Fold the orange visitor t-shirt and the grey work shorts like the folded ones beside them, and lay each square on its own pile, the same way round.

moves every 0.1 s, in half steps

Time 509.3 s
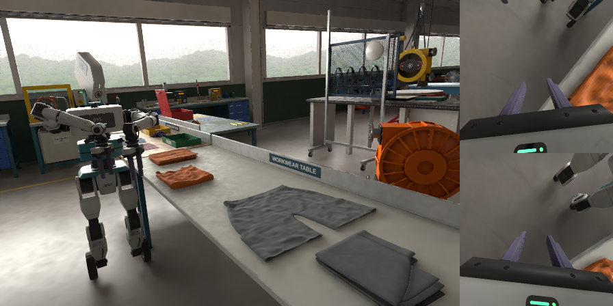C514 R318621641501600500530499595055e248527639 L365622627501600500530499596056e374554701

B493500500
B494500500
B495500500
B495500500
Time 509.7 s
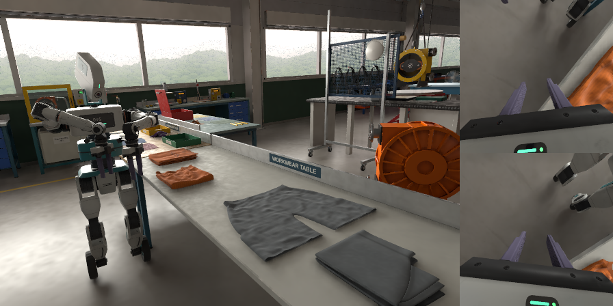C514 R317622643501600500530499595055e246527642 L364622629501600500530499596056e373554703

B496500500
B497500500
hold
B499500500
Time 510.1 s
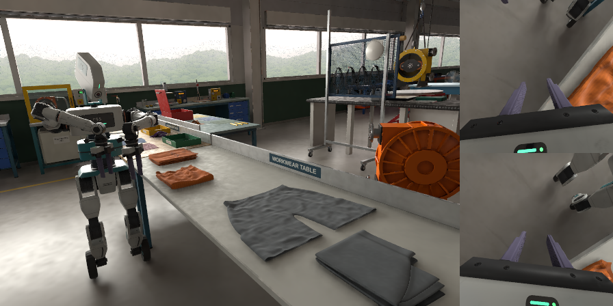C514 R317622644501600500530499595055e246527643 L363622630501600500530499596056e372554704

hold
hold
hold
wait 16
B500500505
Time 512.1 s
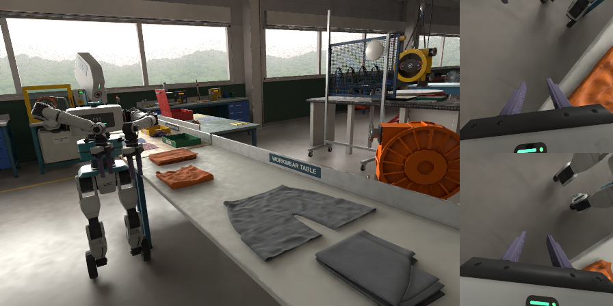C514 R317622644501600500530499595055e246527643 L363622630501600500530499596056e372554705

B501500519
L502500500 B502500537
R504500501 B503500551
L503500503 B504500557
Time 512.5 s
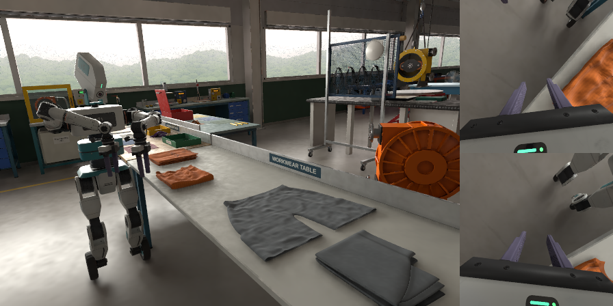C514 R327622649501600500520499598055e257527641 L375622640502600500520499598056e376554715

R501500502 B504500554
B503500544
R498500500 B501500527
L498500500
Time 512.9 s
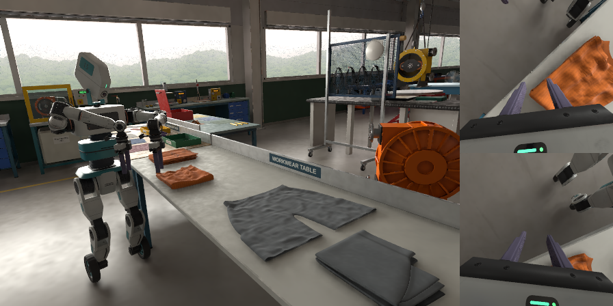C514 R341622657500600500507500600055e272527640 L390622654501600500507500600056e381554729

R497500497 L497500497 B500500501
B500500501
B500500504
B501500506
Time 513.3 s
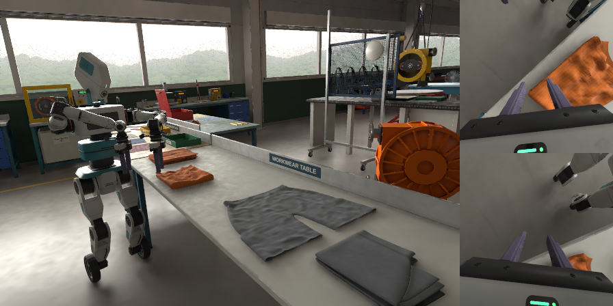C514 R341622657501600501506499600055e273527640 L390622655501600501506499600056e381554729

B501500507
B501500508
B500500510
B500500511
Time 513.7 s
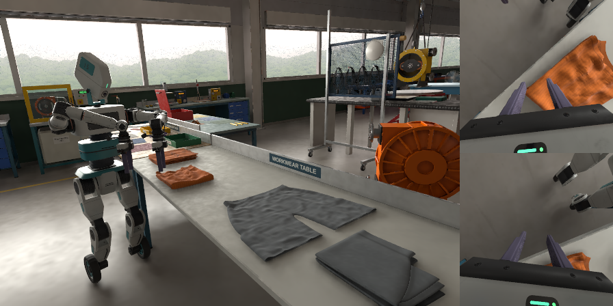C514 R344622659501600501504499600055e276527640 L392622658501600501504499600056e381554732

B501500512
B501500513
B501500515
B501500515
